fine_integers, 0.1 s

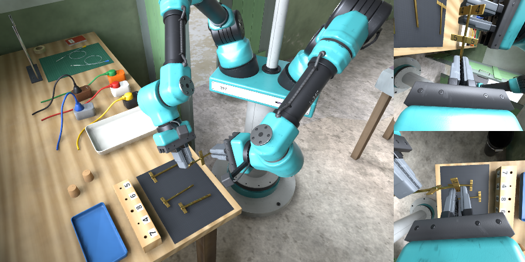R 744 -26 156, 28 55 -78, 91 -40 5, 9. L 677 41 167, -10 -90 -42, -23 -39 89, 4. Camera 1178 256 757, -64 -35 -69, -46 89 -3
74369,-2601,15570,-22497,-14921,-8185,907,67718,4096,16710,19867,-2938,454,403

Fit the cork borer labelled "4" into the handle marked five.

72678,-1852,15474,-22439,-14983,-8058,48,67720,4093,16753,19873,-2945,462,0
